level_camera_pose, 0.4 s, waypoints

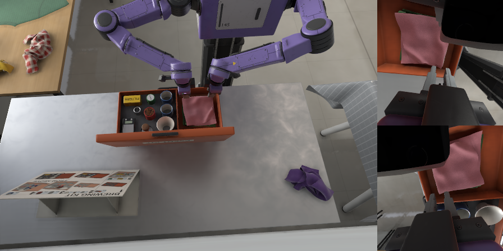R -21 999 598, 7 99 12, 6 12 -99, 22. L 92 997 602, -10 99 11, -5 -12 99, 22. Base. Camera 1111, -1 92 40, 100 1 0
R495750399507599512506512401022 L523749401490599511495488599022 B500500500

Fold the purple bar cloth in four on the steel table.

R495749399507599512505512401025 L525748400490599511493489599025
